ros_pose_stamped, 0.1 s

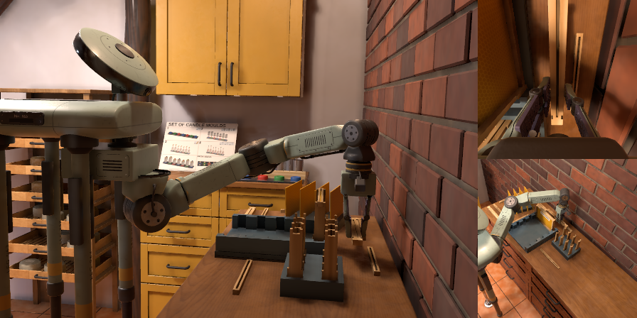R 794 -27 84, 0 0 -100, 100 0 0, 23. Base. Camera 707 -1307 411, -17 98 -12, 99 17 2
pose: {position: {x: 0.7939, y: -0.0272, z: 0.0837}, orientation: {x: 0.707, y: 0.707, z: 0.000, w: 0.001}}
gripper: {position: 0.0233}
base: {forward: 0.0000, left: 0.0000, turn_left: 0.000}

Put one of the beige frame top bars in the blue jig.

pose: {position: {x: 0.7809, y: -0.0199, z: 0.1347}, orientation: {x: 0.707, y: 0.707, z: 0.000, w: 0.001}}
gripper: {position: 0.0000}
base: {forward: -0.0002, left: 0.0001, turn_left: 0.000}
